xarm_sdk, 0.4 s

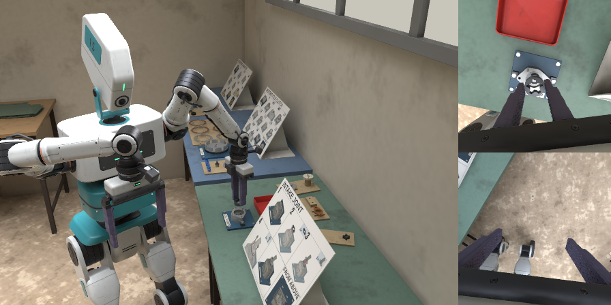R 498 -154 1108, 0 0 -100, 0 -100 0, 128. L 278 375 899, 0 0 -100, 99 -11 0, 39. Base. Camera 1370 -546 1756, -71 57 -42, 63 78 -2
right.set_servo_cartesian([497.8, -154.1, 1107.8, 180.0, 0.0, 0.1])
right.set_gripper_position(850)
left.set_servo_cartesian([278.4, 375.0, 898.6, -179.9, -0.2, 83.4])
left.set_gripper_position(262)
base.move(0.0, 0.0, 0.0)

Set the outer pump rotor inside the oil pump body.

right.set_servo_cartesian([497.2, -154.9, 1107.6, 180.0, 0.0, 0.0])
left.set_servo_cartesian([278.0, 375.0, 896.1, -180.0, -0.3, 83.4])
left.set_gripper_position(0)
base.move(-0.1, 0.0, 0.0)
